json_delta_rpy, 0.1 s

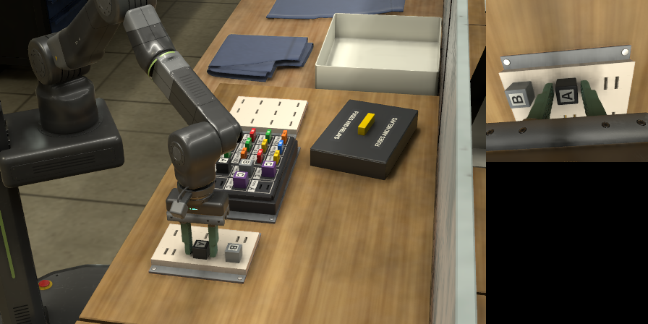R 223 -651 37, 0 -1 -100, -85 52 0, 39. Base. Camera -73 -1904 963, 26 83 -50, 95 -32 -4

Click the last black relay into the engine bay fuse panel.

{"arm": {"grip": 0.00}}
